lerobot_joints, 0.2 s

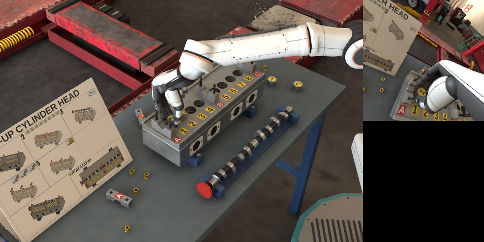R joints -6 37 62 -48 77 41, 795 5 161, -9 9 -99, 66 -74 -13, 26, tips 22 41 176, 33 87 178, 9 89 178, -15 61 79, -31 59 72. Torso joints 416. Base. Camera 691 1104 1178, 5 -73 -68, -100 -7 0
{"j1.pos": -5.8, "j2.pos": 36.9, "j3.pos": 62.2, "j4.pos": -48.3, "j5.pos": 76.8, "j6.pos": 40.8, "grip.pos": 19, "thumb_x.pos": 21.8, "thumb_y.pos": 40.7, "thumb_z.pos": 176.3, "index_x.pos": 33.5, "index_y.pos": 87.3, "index_z.pos": 177.8, "middle_x.pos": 9.3, "middle_y.pos": 88.9, "middle_z.pos": 177.7, "ring_x.pos": -14.7, "ring_y.pos": 61.1, "ring_z.pos": 79.3, "little_x.pos": -31.2, "little_y.pos": 59.3, "little_z.pos": 71.9, "t1.pos": 415.8, "forward.pos": 0.0, "left.pos": 0.0, "turn_left.pos": 0.0}

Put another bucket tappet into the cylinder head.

{"j1.pos": -6.2, "j2.pos": 36.2, "j3.pos": 64.0, "j4.pos": -49.3, "j5.pos": 74.9, "j6.pos": 42.9, "grip.pos": 9, "thumb_x.pos": 22.8, "thumb_y.pos": 55.6, "thumb_z.pos": 172.5, "index_x.pos": 32.4, "index_y.pos": 81.5, "index_z.pos": 176.6, "middle_x.pos": 9.0, "middle_y.pos": 81.9, "middle_z.pos": 174.8, "ring_x.pos": -15.1, "ring_y.pos": 61.7, "ring_z.pos": 78.9, "little_x.pos": -30.5, "little_y.pos": 59.3, "little_z.pos": 71.9, "t1.pos": 415.9, "forward.pos": 0.0, "left.pos": 0.0, "turn_left.pos": 0.0}
